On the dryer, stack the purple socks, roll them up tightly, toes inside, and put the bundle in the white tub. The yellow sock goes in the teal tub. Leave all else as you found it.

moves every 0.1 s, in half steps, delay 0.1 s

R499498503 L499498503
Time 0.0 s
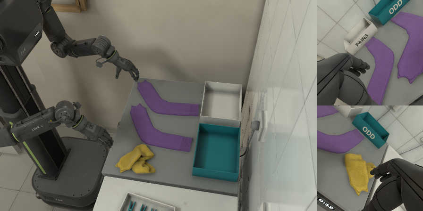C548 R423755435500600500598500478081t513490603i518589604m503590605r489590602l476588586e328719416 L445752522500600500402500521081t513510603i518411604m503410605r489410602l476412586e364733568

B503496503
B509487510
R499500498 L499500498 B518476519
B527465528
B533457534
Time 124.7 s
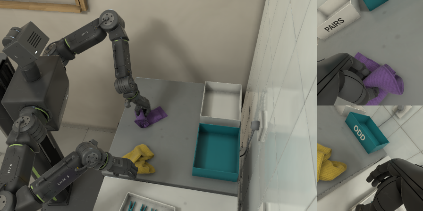C548 R451755396500600500599500513044t512511604i518567605m503568606r490568602l477570592e367720349 L462775482468594490407467483007t513468603i517449604m503448604r490451602l476451592e435692549

hold
Lt501490497i500507499r500502500l501501500
hold
Li500507498m501503499
Lt500489496i500508498m501504499r500502499l500502500
hold
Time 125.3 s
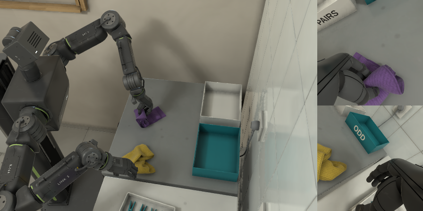C548 R451755396500600500599500513044t512511604i518567605m503568606r490568602l477570592e367720349 L462774483461591487410459483006t514468603i517450605m503449605r489453603l477452592e436694551

hold
L498500502t500488496i499508497r500502500
Lm500504499
hold
Lt501487495i500508497l500501500
hold
Lr500502499
hold
L503500506499498508500
L512502510495494519500
L520504515490488530500
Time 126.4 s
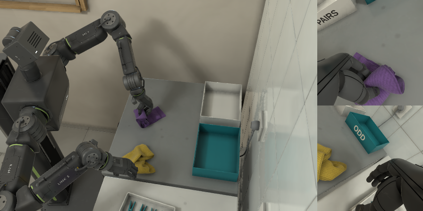C548 R451755396500600500599500513044t512511604i518567605m503568606r490568602l477570592e367720349 L463774483460591487411459483006t514468604i518450605m504450605r489455602l477454592e436694551

L525504519487486536500
L529506520485484536500
L531512522485482536500
L534518523484482533500e511548505
L534524525486482528500e508544503
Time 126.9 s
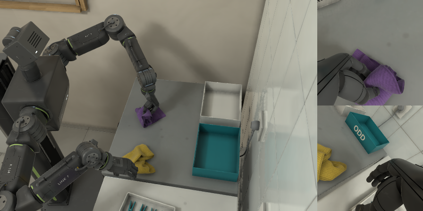C548 R451755396500600500599500513044t512511604i518567605m503568606r490568602l477570592e367720349 L468775486442578475425437479006t514468604i518450605m504451605r489455602l477454592e437703554

L534526523489486522500
L529530520494492515500
L520526515497498508500
L511518508
L503508506500500502500
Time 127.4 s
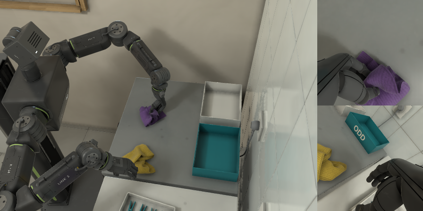C548 R451755396500600500599500513044t512511604i518567605m503568606r490568602l477570592e367720349 L474780489433566465438425478006t514468604i518450605m504451605r489455602l477454592e439711554

hold
L498500502
hold
L498500502502500498500
L500500502506502487500t500490497i500507498r501500500l500499500
L502498502510504474500t499499499i500501499m500499499r500495500l500494500
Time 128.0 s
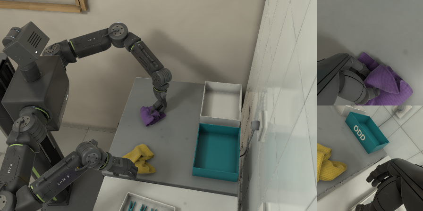C548 R451755396500600500599500513044t512511604i518567605m503568606r490568602l477570592e367720349 L475782490433566465438425477006t514469604i518450605m504451605r489455602l477454592e439712554

L502498502515506465500t499505500i500498500m500496500r500492500l500493500
L502500502517506461500t499504500m500497500
L502500502516506459500t499508500i500494500m500493500r500493500l500493500
L502500502518504459500i500496500m500495500r500496500l500495500e494454485
L502500502519504461500t499509500i500493500m500490500r500494500l500492500
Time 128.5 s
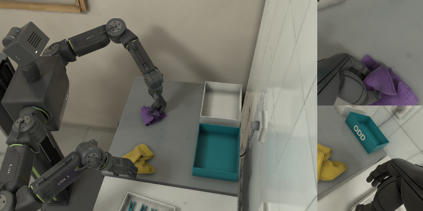C548 R451755396500600500599500513044t512511604i518567605m503568606r490568602l477570592e367720349 L476782490450583476421445473017t513476604i518447605m504447605r489446602l477445592e438706553

L502502502519502461500r500497500l500496500
L502502502519502461500t500509500i500490500m499489500r500494500l500493500e499478480
L502502502519502461500i500491501m499492501l500496500e502490484
L500494500517502465500t500509500i500489500m499491500r500494500l500494500
L496482499516502467500t500508500i500491500m500492501r500495500l500495500
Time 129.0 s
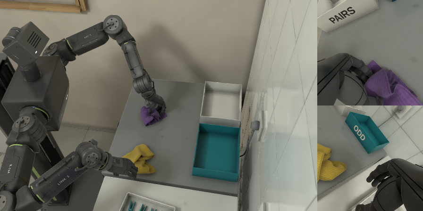C548 R451755396500600500599500513044t512511604i518567605m503568606r490568602l477570592e367720349 L478783491478597490408476469040t512487604i518436605m503434605r489438602l477436592e438698549

L492466497514500472500t500508500i500493500r500495500l500495500
L487454496512500474500t500507500i500498500m501499500r500495500l500495500
L485444496511500476500i500501500m501502500
L485444496509500479500t500499500
L490458497506500485500t500495500m500502500
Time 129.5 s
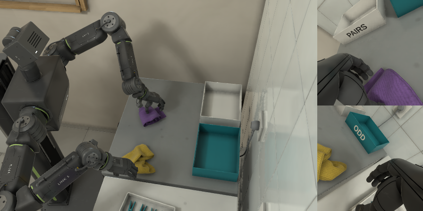C548 R451755396500600500599500513044t512511604i518567605m503568606r490568602l477570592e367720349 L477774490496600498405496468053t512496604i518431605m504430605r489432602l476429592e436691546

L494476499
hold
hold
hold
Lt500499500
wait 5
R503510524500498498500 L494502503502500498500t500503500i500498500m500497500r500497500l500497500
R507522546 L490504501502498498500
